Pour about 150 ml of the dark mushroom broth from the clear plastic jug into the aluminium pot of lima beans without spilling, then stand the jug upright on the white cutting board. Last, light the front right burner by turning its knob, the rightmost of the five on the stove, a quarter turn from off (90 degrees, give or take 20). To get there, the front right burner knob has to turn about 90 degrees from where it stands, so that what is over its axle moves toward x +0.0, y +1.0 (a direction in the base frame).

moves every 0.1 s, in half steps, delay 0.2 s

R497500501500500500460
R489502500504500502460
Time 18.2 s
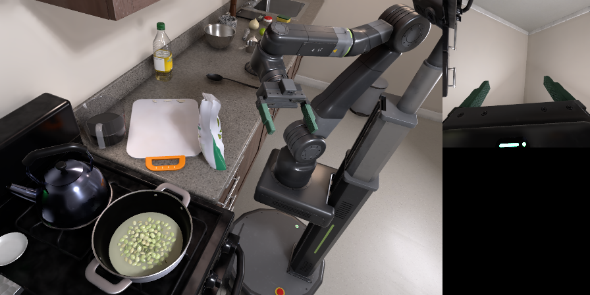C543 R550603378524532408594515530110e626563447

R480502502506500500460
R480502502506500500500
R489502500503500499460
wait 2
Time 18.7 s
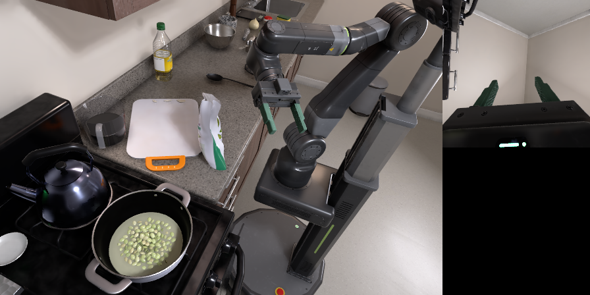C543 R547604378524536410594514531057e623561447

hold
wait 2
R514500493501492503500
R524506484505484504500
R499522476514482504500
R462536471521482502500
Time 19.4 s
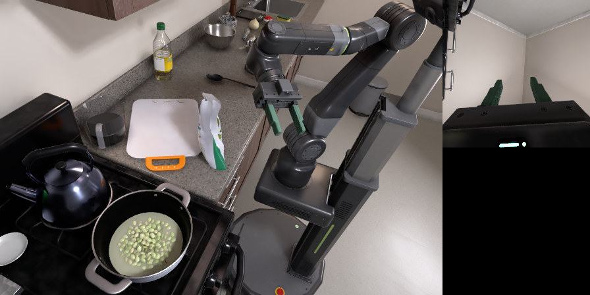C543 R550604376529537412592515537056e622561449

R429544479525488502500
R411548491527496503500
R407550504526504505500
R409550514524508504500
R411550526524510504500
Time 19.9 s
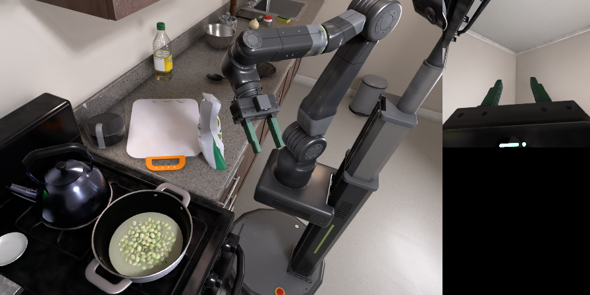C543 R532616372534557425588508546056e597555443

R410552534524510504500
R411548541524510504500
R412544545524510504500
R413540548526508505500
R414538550526506506500
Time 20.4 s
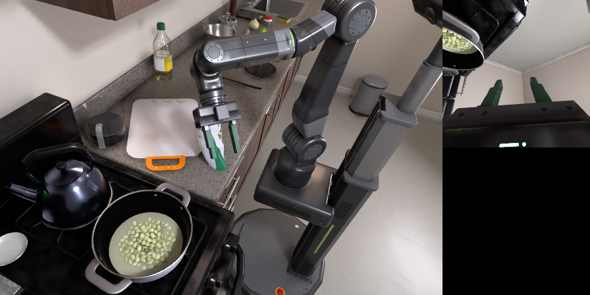C543 R507630381527574438592500540056e578554435

R413532552527506507500
R412528554527506507500
R410526553527506509500
R410524555528504510500
R410520555529504508500
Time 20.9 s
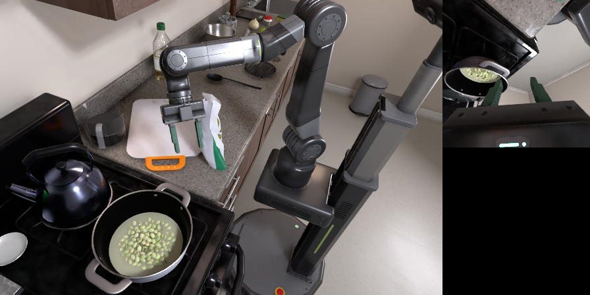C543 R482639395519588457594496535056e559558431

R408518554529504508500
R408514554528504510500
R408512553530504511500
R408510553532504511500
R408510553532502511500
